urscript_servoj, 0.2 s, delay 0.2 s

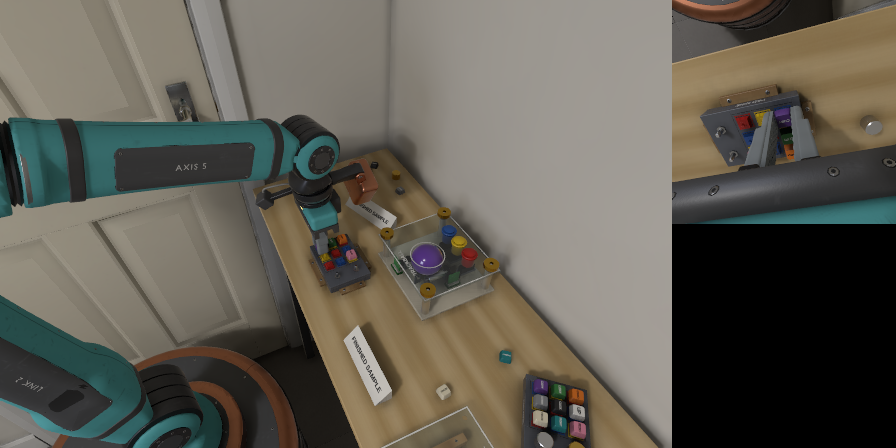R joints -1 -16 128 0 68 13, 465 7 38, 0 0 -100, 21 98 0, 16. Camera 213 -483 632, 36 61 -70, 82 -57 -7
servoj([-0.0185, -0.2840, 2.2341, -0.0005, 1.1886, 0.2343])
rq_move(217)

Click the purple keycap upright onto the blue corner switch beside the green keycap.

servoj([-0.0174, -0.2850, 2.2324, -0.0020, 1.1923, 0.2341])
rq_move(194)
